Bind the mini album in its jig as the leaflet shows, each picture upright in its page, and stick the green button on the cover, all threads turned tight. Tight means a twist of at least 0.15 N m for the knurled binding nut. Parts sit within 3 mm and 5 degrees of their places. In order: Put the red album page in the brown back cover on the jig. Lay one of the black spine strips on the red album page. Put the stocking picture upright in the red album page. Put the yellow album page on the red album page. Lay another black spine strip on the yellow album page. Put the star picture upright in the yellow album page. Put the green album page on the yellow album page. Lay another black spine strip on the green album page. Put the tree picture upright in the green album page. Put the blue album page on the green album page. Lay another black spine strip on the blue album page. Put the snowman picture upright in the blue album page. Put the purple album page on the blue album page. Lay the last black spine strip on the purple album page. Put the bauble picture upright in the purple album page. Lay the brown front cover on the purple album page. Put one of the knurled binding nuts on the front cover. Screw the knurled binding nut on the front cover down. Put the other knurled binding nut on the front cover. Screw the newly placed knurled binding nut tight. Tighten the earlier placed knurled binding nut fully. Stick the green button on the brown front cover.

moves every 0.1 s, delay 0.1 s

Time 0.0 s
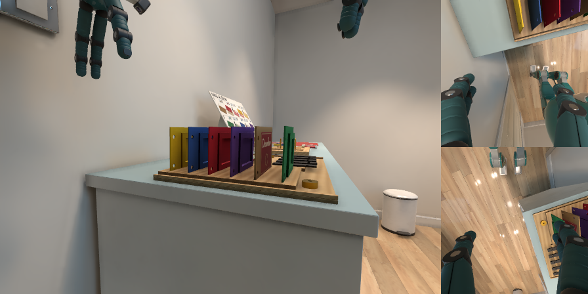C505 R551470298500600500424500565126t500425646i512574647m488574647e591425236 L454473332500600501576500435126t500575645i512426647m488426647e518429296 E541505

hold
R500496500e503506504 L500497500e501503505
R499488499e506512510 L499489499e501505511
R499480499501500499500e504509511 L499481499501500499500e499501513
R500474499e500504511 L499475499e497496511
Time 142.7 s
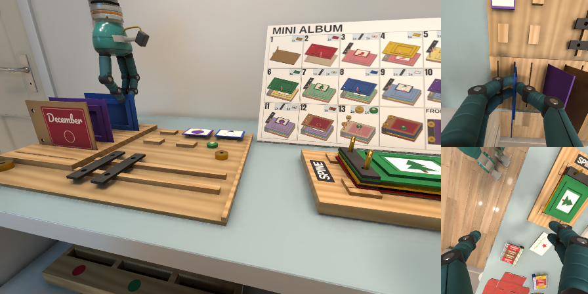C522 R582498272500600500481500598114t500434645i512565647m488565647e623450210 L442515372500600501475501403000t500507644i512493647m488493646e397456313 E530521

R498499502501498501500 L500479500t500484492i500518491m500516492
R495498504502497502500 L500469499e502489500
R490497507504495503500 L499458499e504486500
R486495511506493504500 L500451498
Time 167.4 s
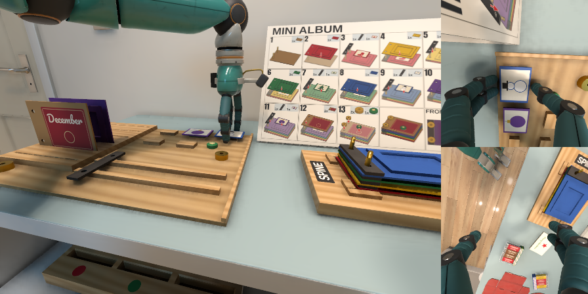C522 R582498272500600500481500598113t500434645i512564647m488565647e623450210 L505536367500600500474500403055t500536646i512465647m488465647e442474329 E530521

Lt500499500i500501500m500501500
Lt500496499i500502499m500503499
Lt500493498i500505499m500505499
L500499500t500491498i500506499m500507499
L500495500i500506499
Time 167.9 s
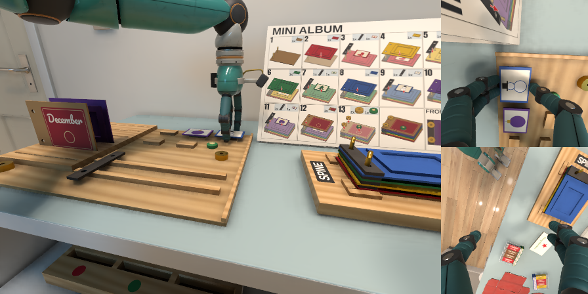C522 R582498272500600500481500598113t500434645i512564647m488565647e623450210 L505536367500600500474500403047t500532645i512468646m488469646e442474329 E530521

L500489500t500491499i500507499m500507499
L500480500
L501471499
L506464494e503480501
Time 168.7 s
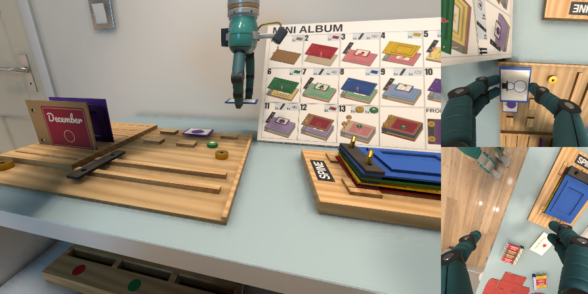C522 R582498272500600500481500598113t500434645i512564647m488565647e623450210 L515515358500600500474500403046t500532646i512469646m488469646e447464329 E530521

L537498465
L537501465
L537502464e528499496
Re499496499 L537502465e530498494
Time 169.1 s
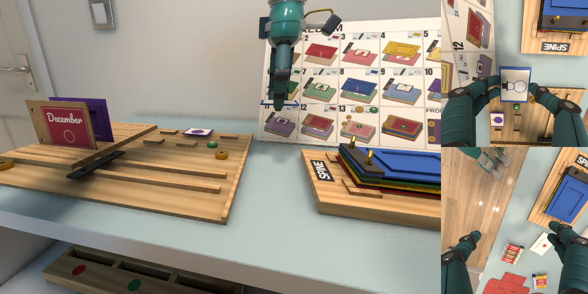C522 R582498273500600500481500598113t500434645i512564647m488565647e623450210 L531514343500600500474500403046t500532646i512469646m488469646e459464328 E530521

L537502465e532500492
L537502465e533501491
L536503465e534501489
L536502465
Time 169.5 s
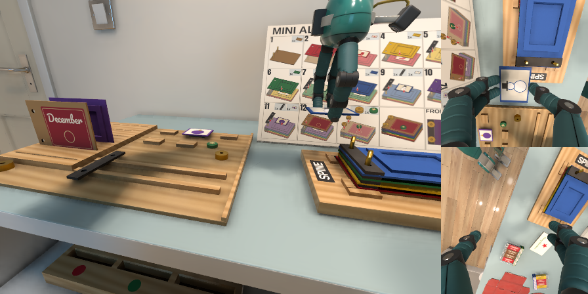C522 R583498273500600500481500598113t500434645i512564647m488565647e623449210 L547516328499600500474500403046t500532646i512469646m488469646e474465324 E530521

L535501466
L530505471
L524504477
L516504485
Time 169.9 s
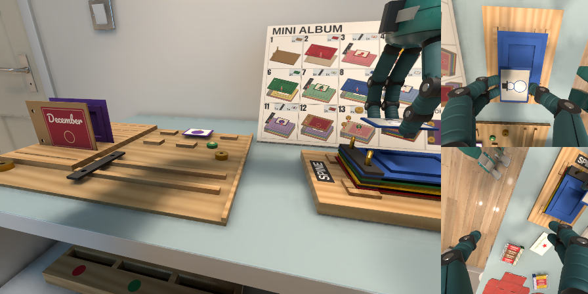C522 R582498273500600500481500598113t500434645i512564647m488565647e623449210 L561517315500600500474500403046t500532646i512469646m488469646e487465317 E530521

L509504491
L504502496499499499500
L501501499
L500500501500500500500
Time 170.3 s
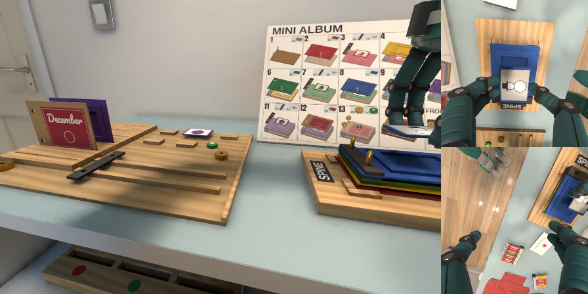C522 R582498273500600500481500598113t500434645i512564647m488565647e623449210 L563518313500600500475500403046t500532646i512469646m488469646e489466316 E530521

L500500500
hold
hold
hold
L502504500
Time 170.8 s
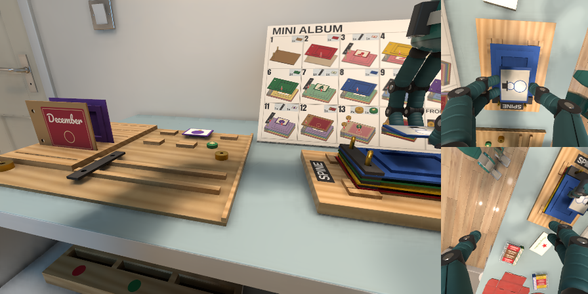C522 R582498273500600500481500598113t500434645i512564647m488565647e623449210 L563518313500600500475500403046t500532646i512469646m488469646e489466316 E530521

L504508500500501500500
L505513499
L505517499501501500500
L503515500
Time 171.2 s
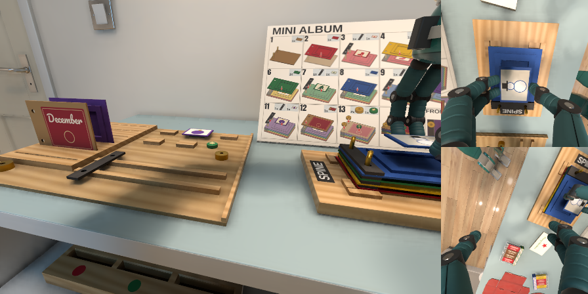C522 R582498272500600500481500598113t500434645i512564647m488565647e623449210 L565524312500600500474500404046t500532646i512469646m488469646e491469315 E530521

L501510500
L500505500
hold
hold
Lt500496499i500503500m500504500
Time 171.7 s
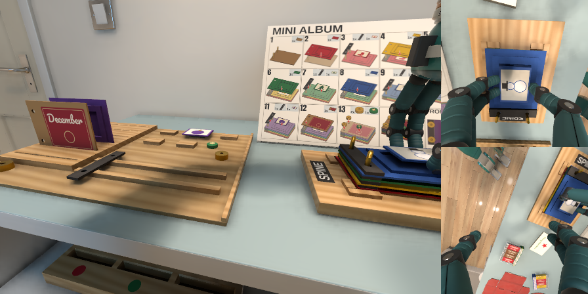C522 R582498272500600500481500598113t500434645i512564647m488565647e623449210 L565526312500600501473501404046t500532646i512469646m488469646e491470314 E530521

Lt500501500i500501500m500501500
Lt500502500i500499500m500498500
Lt500503500i500497500m500497500
Lt500503500i500496500m500495500
Lt500504500i500496500
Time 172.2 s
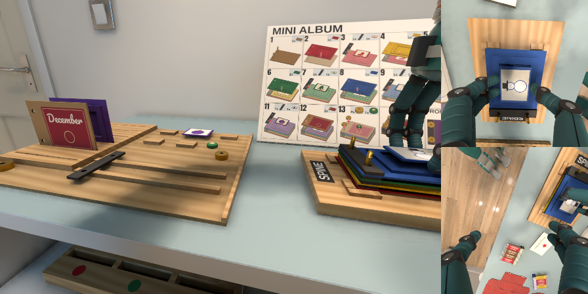C522 R582498273500600500481500598113t500434645i512564647m488565647e623449210 L565526312500600501473501404050t500534645i512467646m488467646e491470314 E530521

Li500498500m500496500
Lm500496500
L500499501m500496500
L500495500
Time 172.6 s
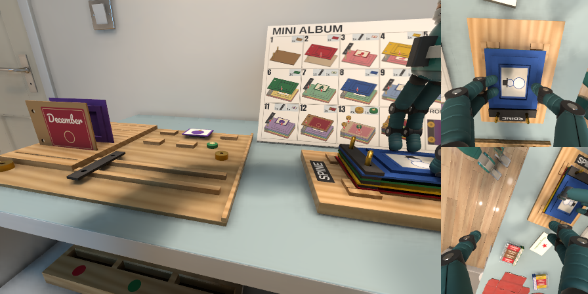C522 R582498273500600500481500598113t500434645i512564647m488565647e623449210 L565526312500600501473501404056t500537645i512464646m488465646e491470314 E530521

L500488500
L500482500m500501500
L500482500e500487500
L500486500i500499500
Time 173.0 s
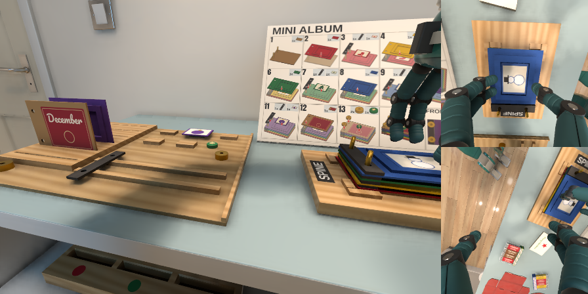C522 R582498272500600500481500598113t500434645i512564647m488565647e623449210 L565522312500600501473501404057t500537645i512464646m488462646e491468314 E530521

L500492500
hold
hold
hold
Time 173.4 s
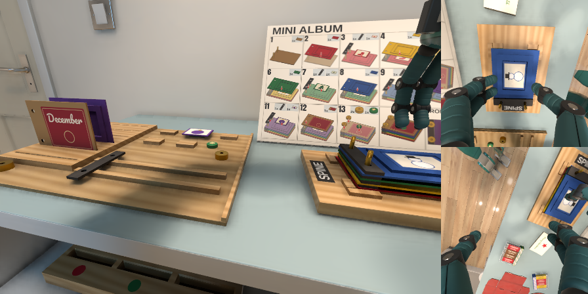C522 R582498273500600500481500598113t500434645i512564647m488565647e623449210 L565517312500600501473501404057t500537645i512464646m488463646e491465314 E530521

L499495500t500492500i500508500m500508500
L496490501t500488500i500512500m500512500
L487486504t500488500i500512500m500512500
L476484507t500488500i500512500m500512500
L464486512t500498500i500501500m500501500
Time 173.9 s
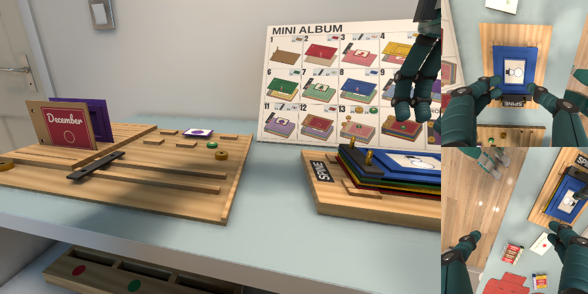C522 R583498272500600500481500598113t500434645i512564647m488565647e623449210 L561513313500600501473501404034t500526646i512475647m488475646e486463318 E530521

L456490514t500495498i500504499m500503499
L452493515t500496500i500505500m500505500e453497519
L451496516i500504500m500504500e451497516
L451497516i500504501m500504501e451499513
